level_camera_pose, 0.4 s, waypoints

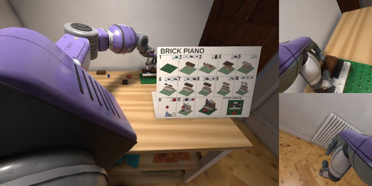R 527 65 -347, 0 100 0, 98 0 -18, 7, tips 17 31 107, 18 63 108, 6 44 74, -10 40 66. L 81 335 656, 1 100 -1, -64 0 -77, 15, tips 16 -25 107, 18 -67 108, 6 -44 67, -10 -42 60. Base. Head 60 40. Camera 391, 0 64 77, 100 0 0
R632516163500600500598500482007t500500500i500500500m500500500r500500500 L520584414501600499436500423015t500500500i500500500m500500500r500500500 B500500500 E500500

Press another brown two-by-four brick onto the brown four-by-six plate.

R632516163501600500598500482006t500501500 L520584414501600499436500423011t500498499i501504499r500499499
